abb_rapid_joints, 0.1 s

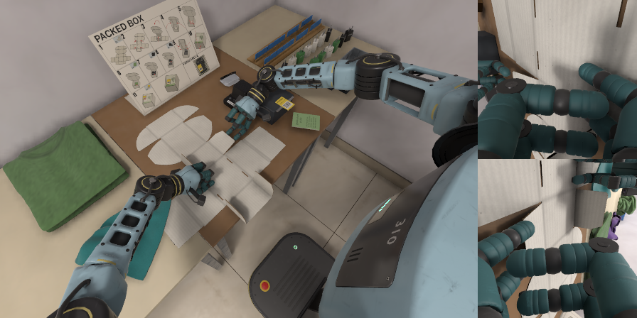R joints 64 35 -86 55 -35 61 80, 563 -110 59, 2 87 -50, 0 50 87, 0, tips 20 -28 130, 19 -21 85, -19 -21 85, -19 -31 132. L joints 76 36 -110 77 -31 39 89, 503 37 33, -1 -78 -62, 0 62 -78, 0, tips 18 26 130, 19 21 84, -19 21 84, -19 23 131. Torso joints 700. Base. Camera 209 186 654, 37 -35 -86, -71 -70 -2
T_ROB_R: MoveAbsJ [63.6,35.4,-85.5,54.5,-34.9,61.4,80.0], vmax, fine, tool0;
T_ROB_R: g_MoveTo 0.0;
T_ROB_R: Set_thumb [19.6,-27.6,129.7];
T_ROB_R: Set_index [18.6,-21.4,84.9];
T_ROB_R: Set_middle [-18.6,-21.4,84.9];
T_ROB_R: Set_ring [-18.6,-31.3,132.1];
T_ROB_L: MoveAbsJ [76.2,35.8,-110.0,76.8,-30.9,39.1,89.1], vmax, fine, tool0;
T_ROB_L: g_MoveTo 0.0;
T_ROB_L: Set_thumb [18.3,26.5,129.6];
T_ROB_L: Set_index [18.6,21.5,84.5];
T_ROB_L: Set_middle [-18.6,21.5,84.5];
T_ROB_L: Set_ring [-18.6,23.3,130.8];
Set_torso [699.9];
Set_base [0.0,0.0,0.0];

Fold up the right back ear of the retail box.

T_ROB_R: MoveAbsJ [63.8,34.9,-84.5,54.7,-33.6,62.4,80.4], vmax, fine, tool0;
T_ROB_R: g_MoveTo 0.6;
T_ROB_R: Set_thumb [19.6,-27.4,129.6];
T_ROB_R: Set_index [18.6,-21.5,85.0];
T_ROB_R: Set_middle [-18.6,-21.5,85.0];
T_ROB_R: Set_ring [-18.6,-25.0,132.0];
T_ROB_L: MoveAbsJ [74.6,35.5,-109.3,75.8,-30.6,38.7,87.3], vmax, fine, tool0;
T_ROB_L: g_MoveTo 14.3;
T_ROB_L: Set_thumb [18.3,52.0,129.7];
T_ROB_L: Set_index [18.6,21.5,84.2];
T_ROB_L: Set_middle [-18.6,21.5,84.2];
T_ROB_L: Set_ring [-18.6,23.7,130.9];
Set_torso [699.0];
Set_base [0.0,0.1,0.0];
